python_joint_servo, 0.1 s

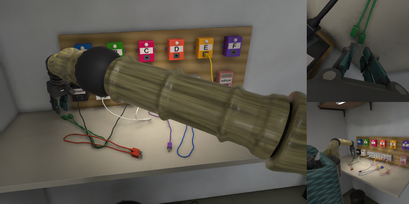R joints 101 22 -59 40 63 -59 -20, 890 -858 56, 25 -20 -95, 61 79 -1, 25. Torso joints 610. Base. Camera 386 39 527, 6 -89 -44, -100 -6 -3
arm.servo_j([1.757, 0.376, -1.037, 0.705, 1.092, -1.027, -0.348])
arm.gripper.move(0.025)
torso.move(0.610)
base.move(0.000, 0.000, 0.000)

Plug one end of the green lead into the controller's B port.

arm.servo_j([1.733, 0.373, -1.033, 0.714, 1.133, -0.983, -0.387])
torso.move(0.609)
